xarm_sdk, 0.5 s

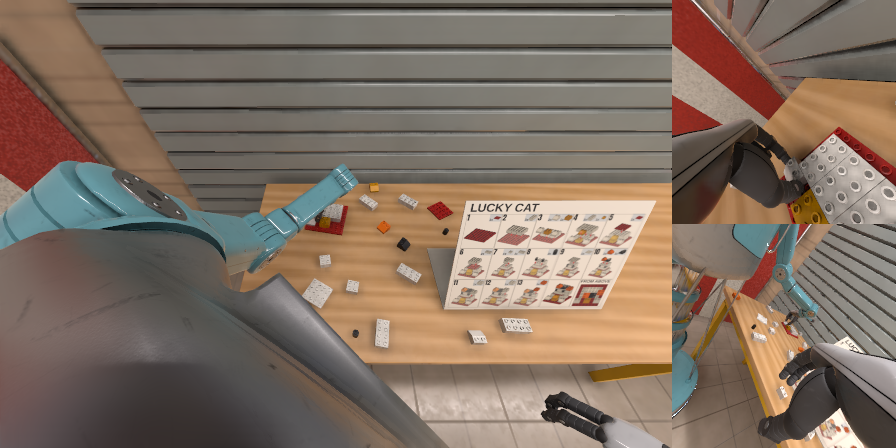R 343 -230 151, 3 17 -98, 17 97 17, 60, tips 15 10 125, 21 84 126, 4 85 125. L 406 479 28, 0 0 -100, 57 -82 0, 15, tips 16 -25 124, 19 -66 126, 7 -45 63. Base. Head 45 52. Camera 100 52 660, 44 44 -79, 71 -71 0
right.set_servo_cartesian([342.5, -230.0, 151.4, 170.0, 0.2, 170.0])
right.set_gripper_position(528)
right.move_thumb(15.1, 9.6, 124.6)
right.move_index(21.2, 83.6, 125.6)
right.move_middle(4.1, 84.7, 125.4)
left.set_servo_cartesian([405.8, 478.9, 28.2, 179.9, -0.1, 34.6])
left.set_gripper_position(132)
left.move_thumb(16.5, -25.4, 124.4)
left.move_index(18.6, -65.8, 125.8)
left.move_middle(6.9, -44.9, 62.6)
base.move(0.0, 0.0, 0.0)
head.move(45.0, 52.1)

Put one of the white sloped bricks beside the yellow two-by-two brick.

right.set_servo_cartesian([342.7, -229.4, 151.5, 170.0, 0.1, 170.0])
right.move_thumb(14.7, 9.4, 124.6)
right.move_index(21.1, 83.8, 125.7)
right.move_middle(4.1, 84.8, 125.4)
left.set_servo_cartesian([406.2, 479.8, 32.8, 179.8, 0.0, 34.3])
left.set_gripper_position(185)
left.move_thumb(17.2, -20.5, 124.6)
left.move_index(19.5, -70.0, 126.1)
left.move_middle(6.9, -44.9, 62.5)
base.move(0.0, -0.1, 0.0)
